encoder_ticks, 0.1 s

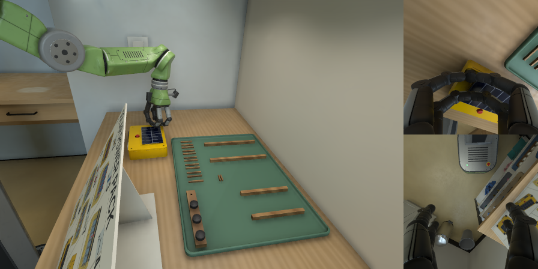R joints -19 -44 89 73 105 165 34, 378 -91 1057, 0 0 -100, 0 100 0, 126, tips 18 -74 147, 18 74 147, -18 74 147, -18 -74 147. L joints 86 7 34 46 139 119 -131, 109 621 844, -1 -16 -99, 100 -8 0, 15, tips 19 15 130, 18 -16 131, -18 -5 129, -18 5 129. Torso joints 825. Base. Camera 743 175 1237, -58 65 -49, 73 68 5
1826,1552,3059,2879,3242,3924,2440,126,18,-74,147,18,74,147,-18,74,147,-18,-74,147,3028,2130,2436,2576,3635,3406,556,15,19,15,130,18,-16,131,-18,-5,129,-18,5,129,825,0,0,2048

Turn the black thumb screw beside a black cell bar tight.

1826,1551,3059,2879,3242,3924,2440,126,18,-74,147,18,74,147,-18,74,147,-18,-74,147,3025,2126,2446,2566,3624,3399,475,0,18,-4,118,18,12,111,-18,20,110,-18,-19,110,825,0,0,2048
